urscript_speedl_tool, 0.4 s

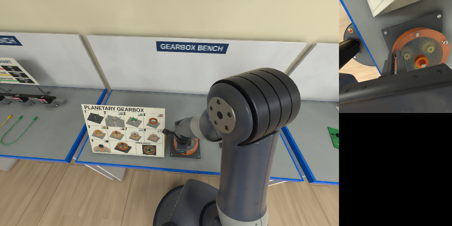R 60 676 271, 0 100 1, 6 -1 100, 8. Base. Camera 751, 0 80 61, 100 0 0

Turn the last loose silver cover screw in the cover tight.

speedl(in_tool([0.000, 0.000, 0.000, 0.01, 0.01, 0.23]), a=5)
rq_move(202)
set_base([0.000, 0.000, 0.000])
